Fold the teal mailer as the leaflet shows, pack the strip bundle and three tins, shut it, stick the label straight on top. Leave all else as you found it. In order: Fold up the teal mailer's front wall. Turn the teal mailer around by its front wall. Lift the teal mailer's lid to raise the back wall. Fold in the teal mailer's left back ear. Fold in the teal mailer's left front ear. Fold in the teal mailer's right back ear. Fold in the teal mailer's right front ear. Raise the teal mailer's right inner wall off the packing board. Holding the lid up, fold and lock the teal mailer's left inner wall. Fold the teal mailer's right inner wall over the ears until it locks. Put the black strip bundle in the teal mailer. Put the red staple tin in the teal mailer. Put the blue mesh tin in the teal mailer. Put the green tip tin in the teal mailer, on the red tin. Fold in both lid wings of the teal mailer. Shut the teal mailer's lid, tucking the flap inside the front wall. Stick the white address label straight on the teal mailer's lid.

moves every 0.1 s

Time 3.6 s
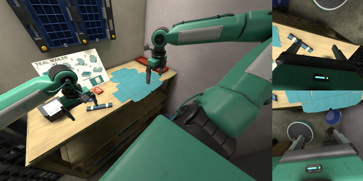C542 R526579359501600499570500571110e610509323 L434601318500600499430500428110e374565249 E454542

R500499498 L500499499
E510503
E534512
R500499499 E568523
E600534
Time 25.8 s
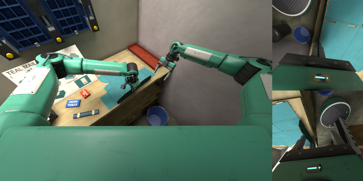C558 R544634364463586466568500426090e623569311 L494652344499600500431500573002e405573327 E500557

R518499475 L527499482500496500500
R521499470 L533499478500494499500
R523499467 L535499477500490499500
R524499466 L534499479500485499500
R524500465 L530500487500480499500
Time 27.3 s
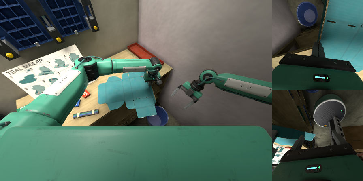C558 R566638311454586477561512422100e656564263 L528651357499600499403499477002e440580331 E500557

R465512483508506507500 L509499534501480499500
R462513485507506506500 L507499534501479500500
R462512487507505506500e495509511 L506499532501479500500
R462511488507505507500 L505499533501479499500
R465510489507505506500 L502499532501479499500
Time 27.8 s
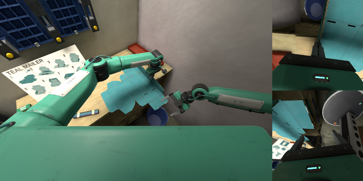C558 R546645304442581494550530419100e654569265 L532651375500600499419499442002e452580329 E500557

R470509490506505505500 L498499530501477500500
R475507492505504504500 L495499528501476500500
R483504494503502503500 L490499525501476500500
R489502496502501502500 L484499522501476500500
R495500497 L477498517501477500500
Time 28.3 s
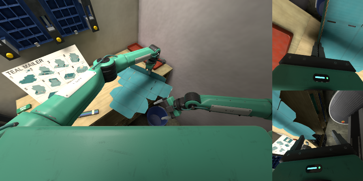C558 R535648300436577503543539419100e652575268 L529652390500600499452499412002e462579328 E500557

L472498512501477500500
R499499499 L467498506501478500500
L464499501500479499500
L461499497500481499500
L460499493500482500500e456507501
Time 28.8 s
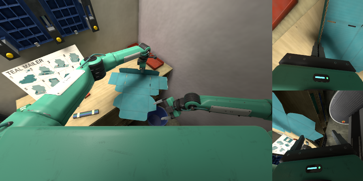C558 R535648300436577504543539419100e652575268 L511652394500600500491500400002e444579331 E500557

L460498490500483500500
L460499489500483500500
L459499488500484500500
L460499487500484500500
L461499487500485500500
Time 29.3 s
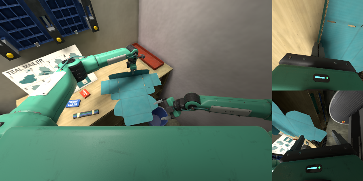C558 R535648300436577504543539419100e652575268 L490652389500600500523500403002e419582329 E500557

L466499488500486500500
L473499490500487500500
L481500493500488500500
L489501496500491500500
L495501499500494500500
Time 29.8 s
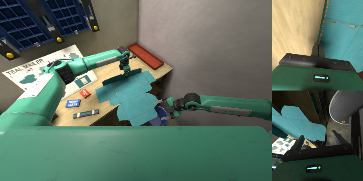C558 R535648300436577504543539419100e652575268 L478652385500600500545500411002e406583326 E500557

L498500500500497500500
hold
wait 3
L499499498
hold
hold
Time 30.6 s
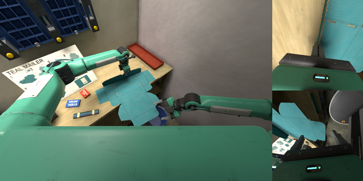C558 R535648300436577504543539419100e652575268 L477652385501600500547499412002e406583325 E500557

hold
R498501499 L499499499500500500540
R496503500 L499498499500500500540
R493505500 L498492499500500500540
R490508501 L498484499500500500522
R488511501 L496472496
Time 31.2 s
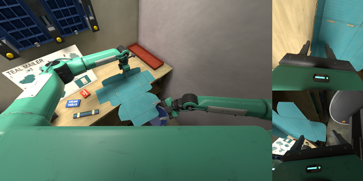C558 R532651301436577504543539419100e651578271 L477649385500600499547499412054e405581326 E500557

R486514501 L495466490
R485515501 L493479474
R485515500 L492501460500501500476
R487512500 L488524464
R490510501 L487538476
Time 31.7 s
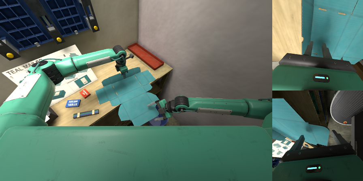C558 R525659302436577504543539418100e645586277 L473645371500600500546500411030e394580322 E500557

R494506501 L490541487
R496504500 L495536493
L498526496
L499517498
L499509499
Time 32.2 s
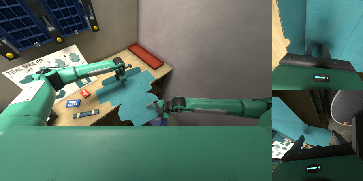C558 R524661302436577504543539419100e644588278 L471661368500600500546499411030e393588318 E500557

hold
hold
hold
hold
hold
R499490502501500500500 L499510499
